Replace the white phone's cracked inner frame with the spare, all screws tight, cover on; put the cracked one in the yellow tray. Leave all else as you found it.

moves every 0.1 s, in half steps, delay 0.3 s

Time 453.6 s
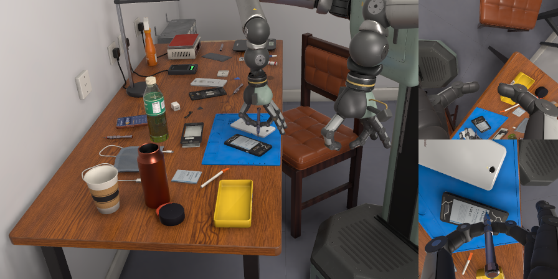C530 R526672573497600497582500442005t500487629i523581644m500510631r477581644e524575644 L568635470484598493409482461026t500523629i523398629m500479631r477398629e645553444

R497498501499618502500
R498500503500618500500e500492484
R497500505500618500500e501486482
R496498502502618501500
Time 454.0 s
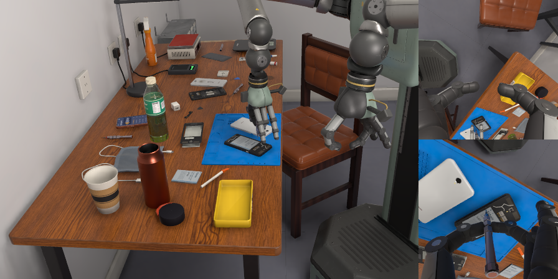C530 R526672572495600500507500400005t500487629i523581644m500510631r477581644e524572640 L568635470484598493409483461026t500523629i523398629m500479631r477398629e645553444

R498498503500620500500e500500488
R499498506500618500500e502488492
R501498505500592500500
R502498504500546500500
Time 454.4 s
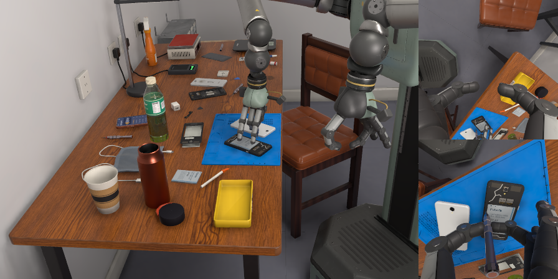C530 R525672573497600503435500424005t500487629i523581644m500510631r477581644e524571638 L568635470484598493409483461026t500523629i523398629m500479631r477398629e645553444

hold
hold
hold
hold
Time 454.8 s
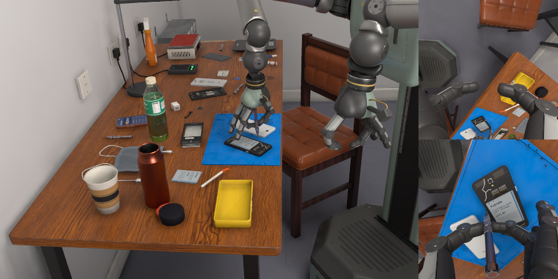C530 R525672573499600504409500458005t500487629i523581644m500510631r477581644e524571637 L568635470484598493409482461026t500523629i523398629m500479631r477398629e645553444

hold
R501498498
hold
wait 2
R502508504
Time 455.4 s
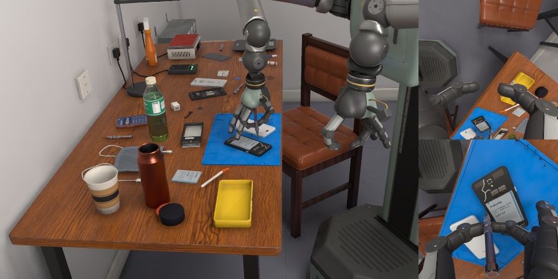C530 R525672573499600504409500458005t500487629i523581644m500510631r477581644e524571637 L568635470484598493409482461026t500523629i523398629m500479631r477398629e645553444

R502516504
hold
R502502501499492502500
R503502499499450502500
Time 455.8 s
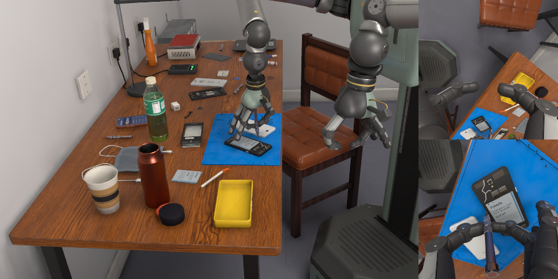C530 R525674573499600504409500458005t500487629i523581644m500510631r477581644e523572637 L568635470484598493409482461026t500523629i523398629m500479631r477398629e645553444

R503502499500406500500e503484490
R504502498500384500500
R504502498500380500500
R504502500500380500500e503484502
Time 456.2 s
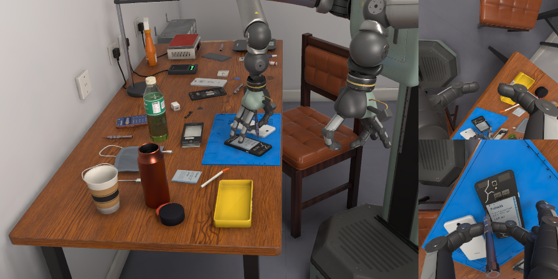C530 R525674573497600503430500429005t500487629i523581644m500510631r477581644e524570636 L568635470484598493409482461026t500523629i523398629m500479631r477398629e645553444

R504502500498380499500
R506502501498380499500e506484506
R505502503498380499500
R505502503500380500500
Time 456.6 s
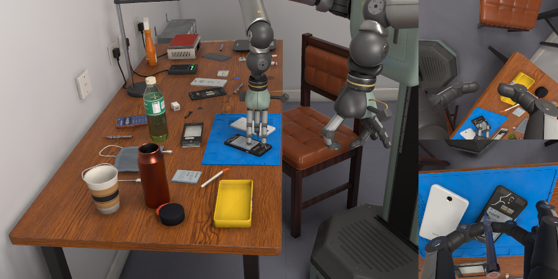C530 R526674572496600499522500402005t500487629i523581644m500510631r477581644e525566637 L568635470484598493409482461026t500523629i523398629m500479631r477398629e645553444

R505502503500380500500e503484502
R504502505498380499500
R504502505498380499500e505484499
R503502507498380499500
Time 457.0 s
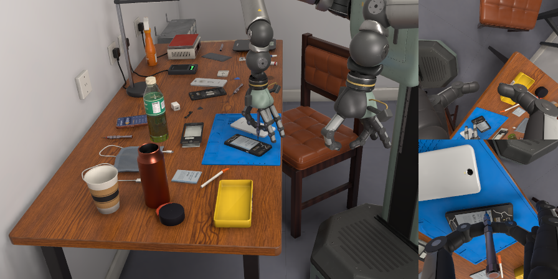C530 R527674572497600497584501446005t500487629i523581644m500510631r477581644e526563638 L568635470484598493409482461026t500523629i523398629m500479631r477398629e645553444

R503502507498380499500e502496501
R501502505498380499500e498504499
R501502505500380500500e495516501
R500502504500378500500
